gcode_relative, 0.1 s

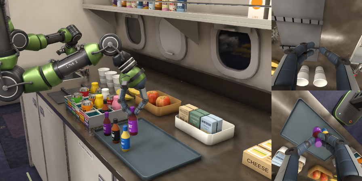R 414 -455 185, 0 0 -100, -59 81 -1, 7, tips 0 -12 145, 12 10 146, -12 14 147. L 636 373 127, 0 0 -100, 16 99 0, 12, tips 0 15 145, 12 -14 147, -12 -14 146. Base. Camera -192 -1174 579, 62 72 -32, 76 -65 -1

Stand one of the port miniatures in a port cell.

T1 G91 G1 X5.9 Y21.6 Z2.8 A0.0 B0.0 C0.0 S0.0
T2 G91 G1 X0.0 Y0.0 Z0.0 A0.0 B0.0 C0.0 S12.1
